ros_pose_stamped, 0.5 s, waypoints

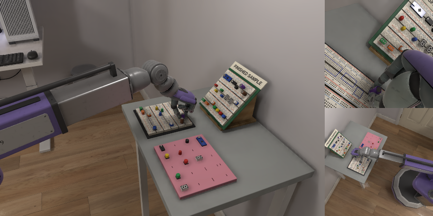R 718 380 831, 0 0 -100, 95 32 0, 0, tips 16 36 122, 16 61 122, 7 32 71, -7 28 65, -17 31 57. Camera 597 -387 1379, 5 83 -56, 100 -7 -1
pose: {position: {x: 0.7182, y: 0.3801, z: 0.8307}, orientation: {x: 0.582, y: 0.813, z: 0.002, w: 0.000}}
gripper: {position: 0.0000}
thumb: {thumb_x: 0.0160, thumb_y: 0.0362, thumb_z: 0.1220}
index: {index_x: 0.0161, index_y: 0.0612, index_z: 0.1220}
middle: {middle_x: 0.0068, middle_y: 0.0321, middle_z: 0.0713}
ring: {ring_x: -0.0075, ring_y: 0.0283, ring_z: 0.0654}
little: {little_x: -0.0169, little_y: 0.0305, little_z: 0.0572}

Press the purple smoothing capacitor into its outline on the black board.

pose: {position: {x: 0.7179, y: 0.3750, z: 0.8507}, orientation: {x: 0.582, y: 0.813, z: 0.002, w: 0.001}}
gripper: {position: 0.0104}
thumb: {thumb_x: 0.0151, thumb_y: 0.0258, thumb_z: 0.1219}
index: {index_x: 0.0149, index_y: 0.0684, index_z: 0.1230}
middle: {middle_x: 0.0068, middle_y: 0.0342, middle_z: 0.0788}
ring: {ring_x: -0.0085, ring_y: 0.0294, ring_z: 0.0717}
little: {little_x: -0.0172, little_y: 0.0305, little_z: 0.0627}
